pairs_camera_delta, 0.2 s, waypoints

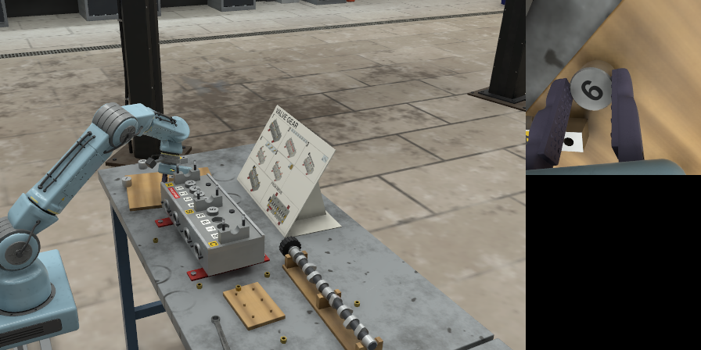R -319 49 1906, -16 99 4, -94 -16 29, 31. Base. Camera 922, 1 -90 -43

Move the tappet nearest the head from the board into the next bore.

position x=+10 y=-51 z=-40 rotation rx=+0.1 ry=-0.1 rz=+0.0 grip=-31 | base forward=+0 left=+0 turn_left=+0.0
